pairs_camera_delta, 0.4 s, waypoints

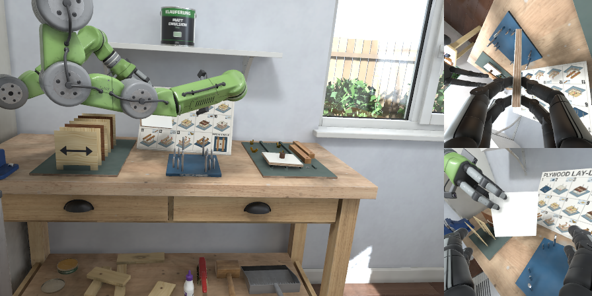R -151 -149 1224, -74 16 66, 67 3 74, 126, tips 18 -88 138, 18 88 138, -18 87 138, -18 -87 138. L -281 -195 1272, 59 65 48, -72 15 68, 5, tips 18 9 146, 18 -12 146, -18 -12 146, -18 9 146. Base. Camera 1323, 6 -96 -27

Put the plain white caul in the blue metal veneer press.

R: position x=-38 y=+33 z=+39 rotation rx=+0.2 ry=+0.4 rz=+0.6 thumb thumb_x=+0 thumb_y=+1 thumb_z=+0 index index_x=+0 index_y=+0 index_z=+0 middle middle_x=+0 middle_y=+0 middle_z=+0 ring ring_x=+0 ring_y=-1 ring_z=+0 | L: position x=+26 y=+35 z=-7 rotation rx=-1.1 ry=-1.7 rz=-0.3 grip=-5 thumb thumb_x=+0 thumb_y=-33 thumb_z=-22 index index_x=+0 index_y=+45 index_z=-34 middle middle_x=+0 middle_y=+45 middle_z=-33 ring ring_x=+0 ring_y=-42 ring_z=-32 | base forward=+0 left=+1 turn_left=+0.0
